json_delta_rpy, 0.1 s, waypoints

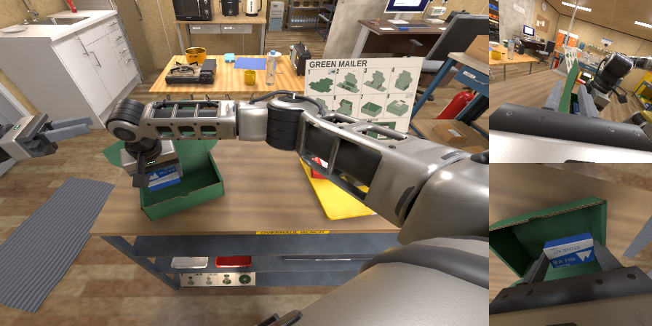R 502 40 931, 18 0 -98, 0 100 0, 79. L 591 158 1079, 0 -100 0, -99 0 11, 30. Base. Head -24 47. Camera 113 -31 1337, 62 -28 -73, -41 -91 0

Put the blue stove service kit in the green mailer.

{"right": {"position": {"x": 0.7, "y": -1.1, "z": -55.6}, "rotation": {"roll": 1.1, "pitch": -0.1, "yaw": -3.1}, "grip": 0.63}, "left": {"position": {"x": 0.2, "y": -0.7, "z": -0.1}}, "base": {"forward": -0.1, "left": 0.0, "turn_left": 0.0}, "head": {"pan": 0.3, "tilt": 0.0}}
